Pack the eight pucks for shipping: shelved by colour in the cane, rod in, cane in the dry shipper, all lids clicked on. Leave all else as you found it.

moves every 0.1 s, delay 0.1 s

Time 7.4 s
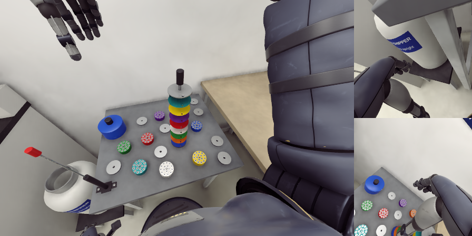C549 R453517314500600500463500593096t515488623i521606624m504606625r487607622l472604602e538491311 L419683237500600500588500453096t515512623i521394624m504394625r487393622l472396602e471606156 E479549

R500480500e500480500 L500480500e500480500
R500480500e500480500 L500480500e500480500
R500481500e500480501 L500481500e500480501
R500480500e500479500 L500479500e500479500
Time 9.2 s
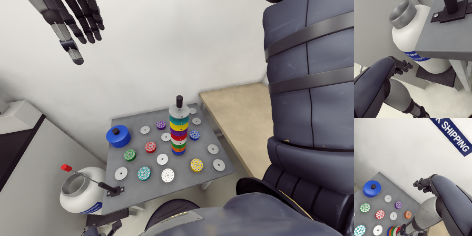C549 R453519314500600500463500593096t515488623i521606624m504606625r487607622l472604602e539492311 L419685237500600500588500453096t515512623i521394624m504394625r487393622l472396602e471606156 E479549

Ri502500500m502500500r502439468l506444494
Rm502500500r503449451l507439465
Rr502476453l504462454
Rr501495474l501490464
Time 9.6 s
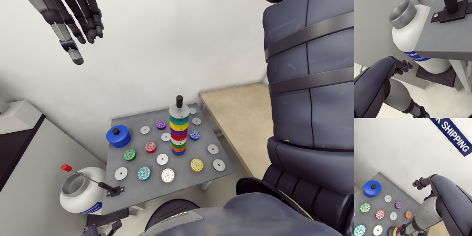C549 R453519314500600500463500593096t515488623i523605624m506606625r489545593l477548596e539492311 L419685237500600500588500453096t515512623i521394624m504394625r487393622l472396602e471606156 E479549

Rl500500488
Rl501500498
R506502502499498502500r500500499l501500498
R514504506496496505500l500501497
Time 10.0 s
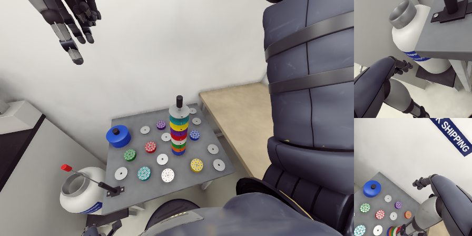C549 R453519314500600500463500593096t515488623i523606624m506606625r490540567l478538563e539492311 L419685237500600500588500453096t515512623i521394624m504394625r487393622l472396602e471606156 E479549

R527508513493492510500
R539513520489488514500l500501499
R547517524487486517500
R548518524487485518500
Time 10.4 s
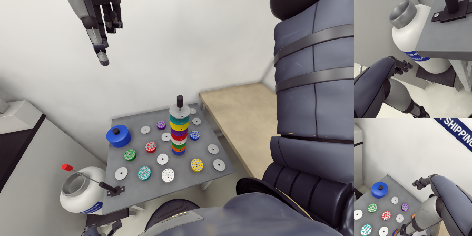C549 R463523319488599489452503588096t515488623i523606624m506606625r490540566l478539560e556501322 L419685237500600500588500453096t515512623i521394624m504394625r487393622l472396602e471606156 E479549

R547517522487484518500
R545517521487485518500e565558499
R542519520487486517500e556553491
R540520518487486516500e544547487
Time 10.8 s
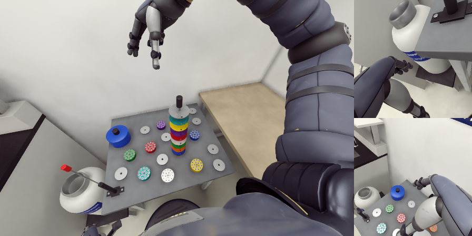C549 R482530328467588465432504573096t515488623i523606624m506606625r490540566l478539560e586526327 L419685237500600500588500453096t515512623i521394624m504394625r487393622l472396602e470606156 E479549

R531522513489488514500e533538486
R520524506491491512500
R507527495494494509500
R496529487496496506500
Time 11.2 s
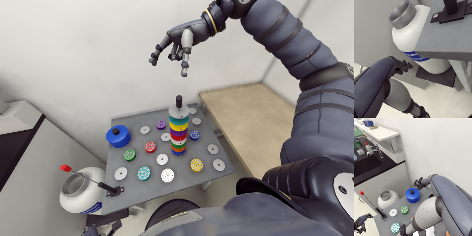C549 R495539333458572445420499560096t515488623i523606624m506606625r490540566l478539560e602543321 L419685237500600500588500453096t515512623i521394624m504394625r487393622l472396602e470606156 E479549

R486532479497499504500
R478534474498501502500
R473535471499502501500
R471535469499503500500
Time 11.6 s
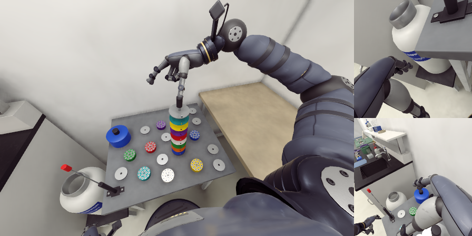C549 R490553325454567441419496558096t515488623i523606624m506606625r490540566l478539560e605550319 L419685237500600500588500453096t515512623i521394624m504394625r487393622l472396602e470606156 E479549

R472535469499503500500e490502508
R472535469499503501500e486503511 Le499500500
R475535471499503501500
R478537472498503501500
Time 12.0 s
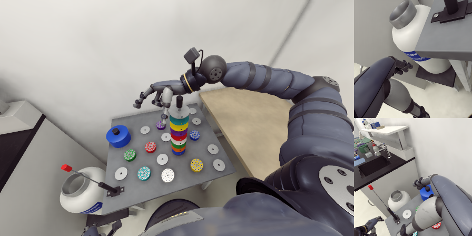C549 R478568311452565442421497562096t515488623i523606624m506606625r490540566l478539560e600552323 L419685237500600500588500453096t515512623i521394624m504394625r487393622l472396602e470606156 E479549

R484539476497505503500
R491542480496506505500
R500544484495508507500
R507546488493509509500
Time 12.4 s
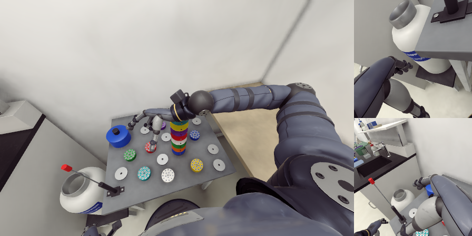C549 R471585300445560442425497567096t515488623i523606624m506606625r490540566l478539560e596562325 L419685237500600500588500453096t515512623i521394624m504394625r487393622l472396602e471606156 E479549

R512545492492510509500
R514542495493509509500
R515539496493509508500
R514535497494508507500
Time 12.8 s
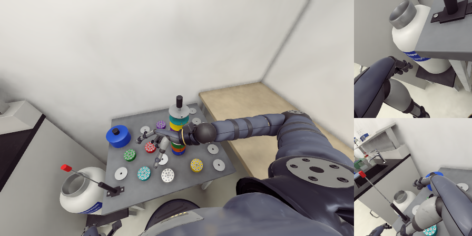C549 R475603296431546444436495576096t515488623i523606624m506606625r490540566l478539560e603581313 L419685237500600500588500453096t515512623i521394624m504394625r487393622l472396602e470606156 E479549

R513530497495507507500
R512527497495507506500
R513528498495507506500
R516530498494509508500
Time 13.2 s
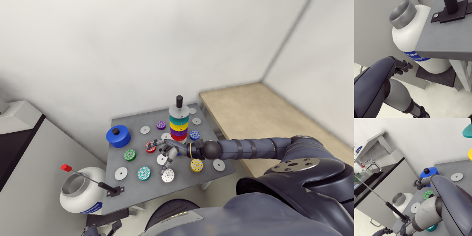C549 R480615295421533449445496583096t515488623i523606624m506606625r490540566l478539560e611594295 L419685237500600500588500453096t515512623i521394624m504394625r487393622l472396602e470606156 E479549

R519531497494511509500
R522533497494512510500
R527537497493515512500e503512447
R530538498493517513500e500508457
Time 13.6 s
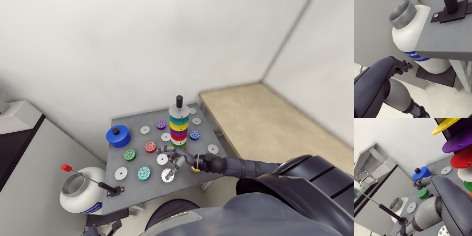C549 R488628295411518459458497591096t515488623i523606624m506606625r490540566l478539560e615603272 L419685237500600500588500453096t515512623i521394624m504394625r487393622l472396602e470606156 E479549

R525530499495515511500e499505472
R516518499497510508500e498503486
R507508500 L500500500
R502503500499501501500
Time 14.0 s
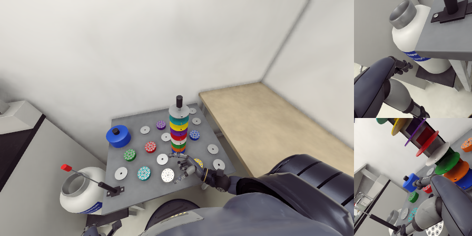C549 R498640296402501478478499598096t515488623i523606624m506606625r490540566l478539560e615605259 L419685237500600500588500453096t515512623i521394624m504394625r487393622l472396602e470606156 E479549

hold
hold
R505494502498501501500e505494503
R512488504496503502500e511486505
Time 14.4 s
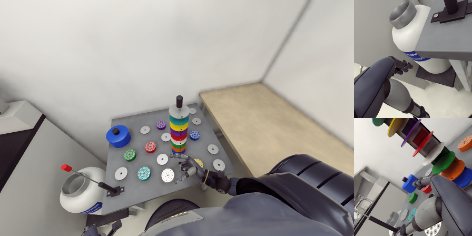C549 R499641296402500479479500598096t515488623i523606624m506606625r490540566l478539560e615605259 L419685237500600500588500453096t515512623i521394624m504394625r487393622l472396602e470606156 E479549

R523480507493505503500
R532474509490506505500
R536469510489507506500
R536468511488508507500
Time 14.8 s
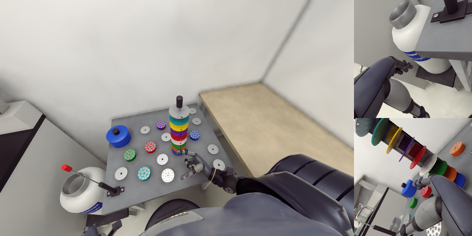C549 R508633299401494486485509599096t515488623i523606624m506606625r490540566l478539560e622595260 L419685237500600500588500453096t515512623i521394624m504394625r487393622l472396602e470606156 E479549

R535469511489508507500
R532472510490507506500
R523479507492505504500
R514487504495504503500e505476516
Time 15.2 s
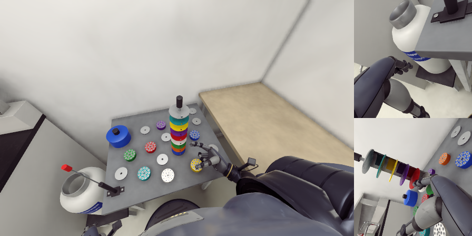C549 R523619304401484499495524597096t515488623i523606624m506606625r490540566l478539560e631576264 L419685237500600500588500453096t515512623i521394624m504394625r487393622l472396602e470606156 E479549

R507494502
R502498501
hold
hold
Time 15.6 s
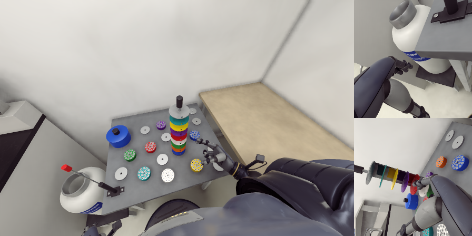C549 R527616306402482503497529596096t515488623i523606624m506606625r490540566l478539560e632569269 L419685237500600500588500453096t515512623i521394624m504394625r487393622l472396602e470606156 E479549

hold
R500499502499501501500
R502498507498502502500
R504497514497504504500
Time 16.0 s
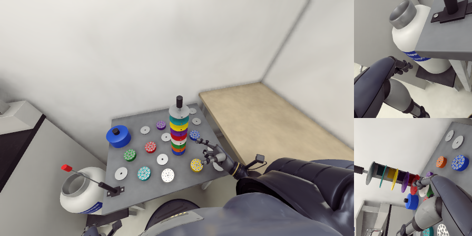C549 R527616306402481503498529596096t515488623i523606624m506606625r490540566l478539560e632570268 L419685237500600500588500453096t515512623i521394624m504394625r487393622l472396602e470606156 E479549

R506496521496507507500e499505501
R509493529494510510500e498507501
R513491535493512513500e499507500
R518489541492514516500e498509500
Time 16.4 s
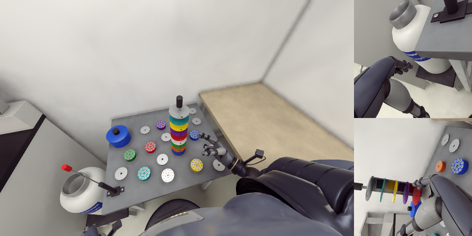C549 R529613315405472514504535593096t515488623i523606624m506606625r490540566l478539560e632571269 L419685237500600500588500453096t515512623i521394624m504394625r487393622l472396602e470606156 E479549

R522488546491516519500e497511500
R526486549490518522500e496512501
R531485551490519526500e495514502
R537484552490520530500e494515503
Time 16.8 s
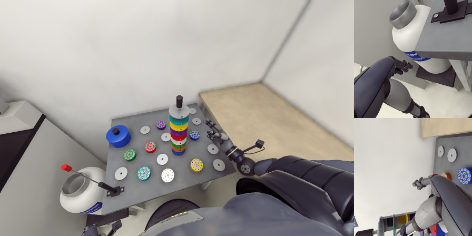C549 R539607336422452540513550586096t515488623i523606624m506606625r490540566l478539560e630575269 L419685237500600500588500453096t515512623i521394624m504394625r487393622l472396602e470606156 E479549

R542484552490521534500e493516504
R546486550491521538500e492517506
R549489546492521541500e490518508
R550492542493522543500e490517509
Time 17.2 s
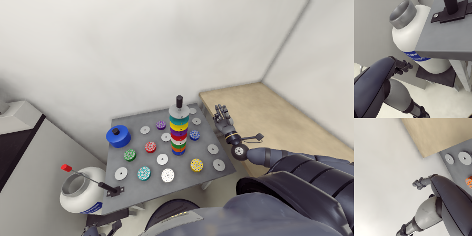C549 R558600359468432565507567574096t515488623i523606624m506606625r490540566l478539560e628582271 L419685237500600500588500453096t515512623i521394624m504394625r487393622l472396602e470606156 E479549

R549496537495522546500e489517512
R546501532496521549500e488517514
R540505527497521550500e487516515
R533509522498521551500e486515517
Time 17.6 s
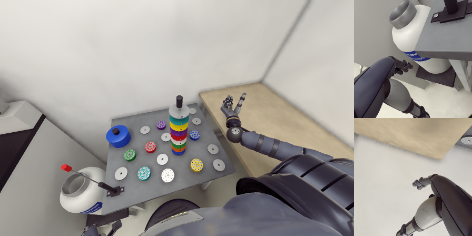C549 R581598376536439571481570569096t515488623i523606624m506606625r490540566l478539560e623589276 L419685237500600500588500453096t515512623i521394624m504394625r487393622l472396602e470606156 E479549

R523512519499520551500e485513519
R513515516500519551500e485511520
R502515513500518550500e484510520
R493513511499517549500e484508521
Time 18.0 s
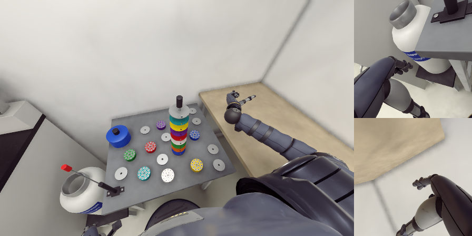C549 R594605384584490553457547577096t515488623i523606624m506606625r490540566l478539560e616595284 L419685237500600500588500453096t515512623i521394624m504394625r487393622l472396602e470606156 E479549

R484510509498516547500e484506521
R475506507497515545500e484504521
R469501506496513542500e485502521
R466496505496511539500e485501520
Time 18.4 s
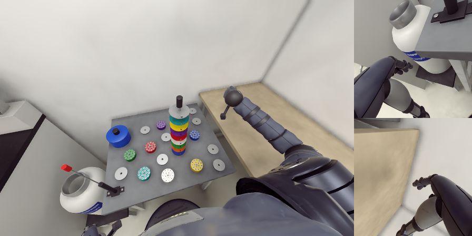C549 R588612388580552530455518588096t515488623i523606624m506606625r490540566l478539560e609598293 L419685237500600500588500453096t515512623i521394624m504394625r487393622l472396602e470606156 E479549

R464491503495510536500e486500519
R464487502494508534500e487498518
R466485501494506530500e488497516
R468483499494505526500e489497514
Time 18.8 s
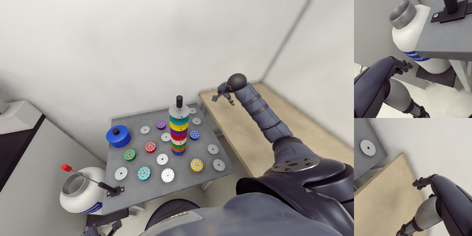C549 R571610388544589514464503593096t515488623i523606624m506606625r490540566l478539560e603598301 L419685237500600500588500453096t515512623i521394624m504394625r487393622l472396602e470606156 E479549

R471483498494504522500e490497513
R476483498495503518500e492497511
R481485498496502515500e494498508
R486488498497501511500e495498506
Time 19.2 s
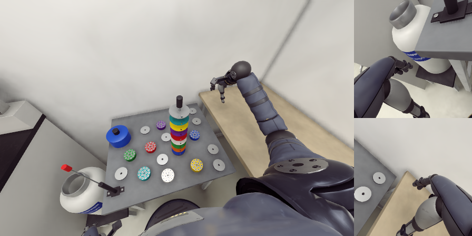C549 R557603387512599504469500595096t515488623i523606624m506606625r490540566l478539560e599596307 L419685237500600500588500453096t515512623i521394624m504394625r487393622l472396602e470606156 E479549

R490492498497501507500e497499504
R495496499499500504500
R498499500
R500500500500500500500
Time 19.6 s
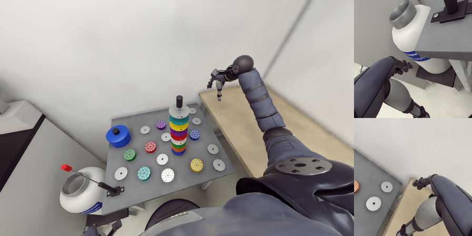C549 R552599386500600500470500596096t515488623i523606624m506606625r490540566l478539560e597596309 L419685237500600500588500453096t515512623i521394624m504394625r487393622l472396602e470606156 E479549

hold
hold
R498506503t500505501i500492501m500494500
R495514508t500512501m500488500
R491526515500499500500t500508501i501493501
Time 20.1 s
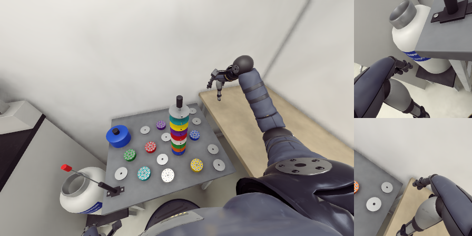C549 R552600387500600500470500596096t515489623i523603625m506605625r490540566l478539560e597596309 L419685237500600500588500453096t515512623i521394624m504394625r487393622l472396602e470606156 E479549

R487535520500498500500t500506500i501496500m500495500
R485540523501498500500t500504501i500496500m500498500
R484540524t500514501i499493501m500495500r500501498l501500498
R485541524501498500500t500501500i500499500m500499500r500501500l501500500
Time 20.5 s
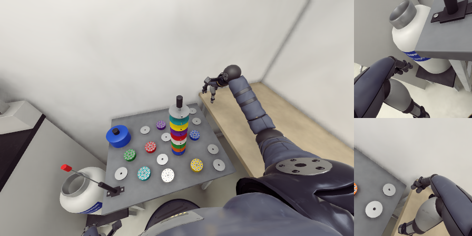C549 R547614394500600500468500595081t515499624i524595626m506595625r490540566l478539560e591600309 L419685237500600500588500453096t515512623i521394624m504394625r487393622l472396602e470606156 E479549

R485541524t500497499i500501500
R485542524501498501500r500500501l500500501
R485541524
R485541524501499500500
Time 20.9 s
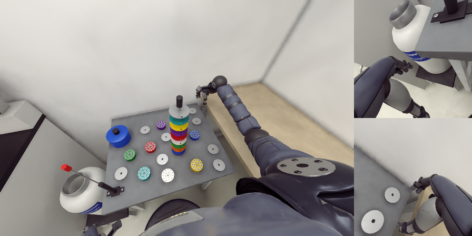C549 R540632405500600500466500594078t515500624i524594626m506594625r490541566l479539560e582603312 L419685237500600500588500453096t515512623i521394624m504394625r487393622l472396602e470606156 E479549

R485540524501498500500
R486537522
R488532519502499500500
R491523514
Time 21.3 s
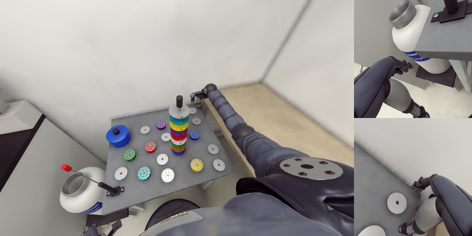C549 R534649415499600500463500593080t515499624i524594626m506594625r490540566l479539560e569603317 L419685237500600500588500453096t515512623i521394624m504394625r487393622l472396602e470606156 E479549

R495513508
R498505504
hold
hold
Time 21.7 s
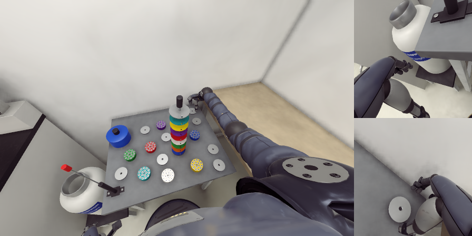C549 R531656419499600502463498593080t515499624i524594626m506594625r490540566l479539560e563601320 L419685237500600500588500453096t515512623i521394624m504394625r487393622l472396602e470606156 E479549

hold
R500501500
R500503500
R500504500
R500504500
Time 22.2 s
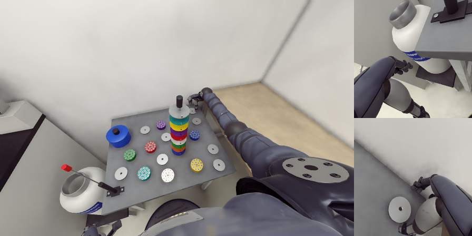C549 R531657419499600502463498593080t515499624i524594626m506594625r490540566l479539560e563601320 L419685237500600500588500453096t515512623i521394624m504394625r487393622l472396602e470606156 E479549

R499505500
R499505499
R500505499
R501505500
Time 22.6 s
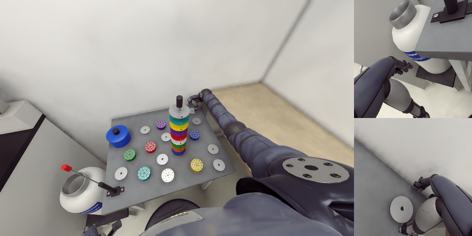C549 R531659419499600502463498593080t515499624i524594626m506594625r490540566l479539560e562601320 L419685237500600500588500453096t515512623i521394624m504394625r487393622l472396602e470606156 E479549

R500505500
R500505500500499500500
R500506500
R500505500500500500500
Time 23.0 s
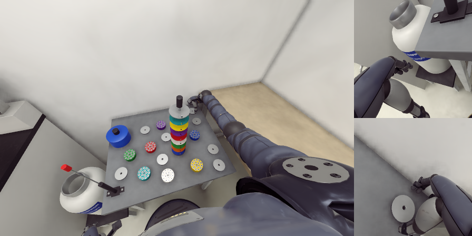C549 R531661419499600502462498593080t515499624i524594626m506594625r490540566l479539560e561601320 L419685237500600500588500453096t515512623i521394624m504394625r487393622l472396602e470606156 E479549

R500505500
R500506500
R499506500
R499505499
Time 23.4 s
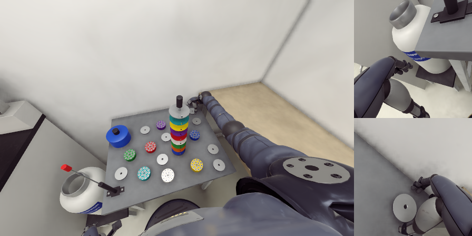C549 R531664419499600502462498593080t515499624i524594626m506594625r490540566l479539560e560601320 L419685237500600500588500453096t515512623i521394624m504394625r487393622l472396602e470606156 E479549

R500505500
R501506500
R500505500
R500504500
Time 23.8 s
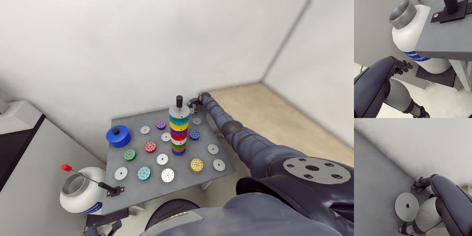C549 R531666419499600502462498593080t515499624i524594626m506594625r490540566l479539560e559601321 L419685237500600500588500453096t515512623i521394624m504394625r487393622l472396602e470606156 E479549

R500505500
R500504500
R500504500
R500503500
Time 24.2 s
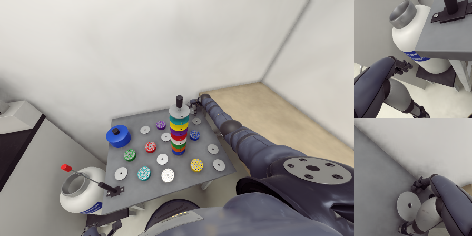C549 R531668419499600502462498593080t515499624i524594626m506594625r490540566l479539560e558600321 L419685237500600500588500453096t515512623i521394624m504394625r487393622l472396602e470606156 E479549

R500503500
R500505499
R500506499
R500500500
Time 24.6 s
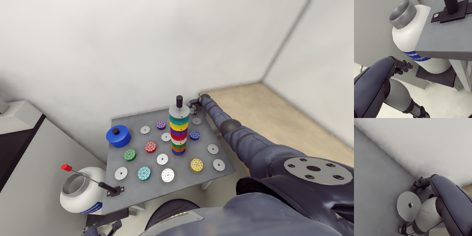C549 R531669419499600502463498593081t515498624i524594626m506594625r490540566l479539560e557600322 L419685237500600500588500453096t515512623i521394624m504394625r487393622l472396602e470606156 E479549

Rt500501501
hold
hold
Rt500501500
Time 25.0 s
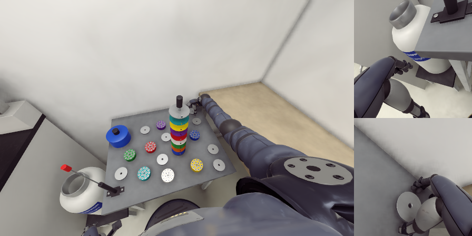C549 R531669419499600502462498593080t515499625i524594626m506594625r490540566l479539560e557600321 L419685237500600500588500453096t515512623i521394624m504394625r487393622l472396602e470606156 E479549

hold
R500502499
R500503497
Rt500506500i500494500m500492500
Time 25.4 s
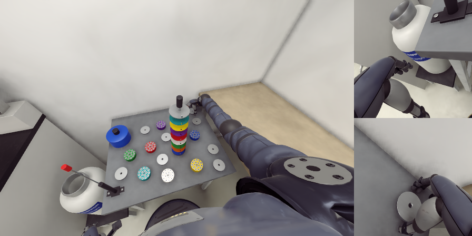C549 R531669419499600502462498593080t514500625i524594626m506594625r490540566l479539560e558600322 L419685237500600500588500453096t515512623i521394624m504394625r487393622l472396602e470606156 E479549

Rt501511500i500489500m500488500
R500503499t501511500m500488500
Rt501512500i500490500m501500500
Rt501512500i500490500m500504500
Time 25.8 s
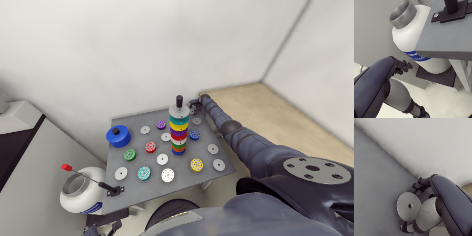C549 R531669418499600501462499593064t514505624i524584626m506583625r490540566l479539560e558601321 L419685237500600500588500453096t515512623i521394624m504394625r487393622l472396602e470606156 E479549

Rt501506500i500499499m500496499r500500499
Rt501513500i499496499m500490499r500500497l500500497
Rt502521499i499492499m500487498l501500497
R500501500m500491499r500500497
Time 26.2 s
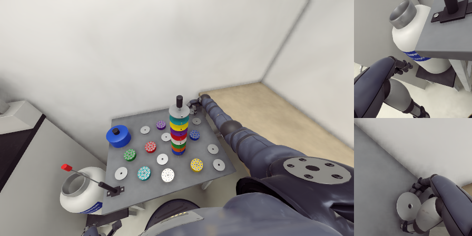C549 R531669418499600501462499593061t514506624i524582625m506582625r490540564l479539558e558601321 L419685237500600500588500453096t515512623i521394624m504394625r487393622l472396602e470606156 E479549

R500496500t502524498i499490499m500490498r500500497l501501497
R500489500
R499478500t502522498r500500497l500500498
R496474495r500500497l500500498
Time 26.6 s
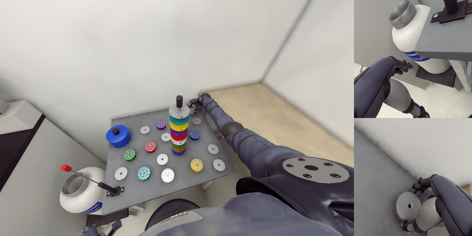C549 R531666417500600501462499593060t515507624i524582625m506582625r490540561l479540555e560602320 L419685237500600500588500453096t515512623i521394624m504394625r487393622l472396602e470606156 E479549

R490476487500498500500
R483483477500496500500t501522498r500501497l500501498
R476488468500495500500
R470493461500494500500
